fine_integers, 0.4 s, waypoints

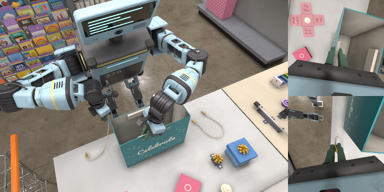R 371 -190 239, 0 -1 -100, 95 31 -1, 10. L 555 -50 266, 0 -39 -92, -100 1 0, 13. Base. Camera 918 -173 1043, -57 21 -79, 41 91 -5
37102,-19021,23891,18412,25405,-165,965,55480,-5024,26583,19938,-20066,4074,1285,0,0,0

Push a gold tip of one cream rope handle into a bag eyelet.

36889,-12348,25526,9041,30096,-182,9,55474,-5006,26591,19947,-20096,4076,0,2,2,0
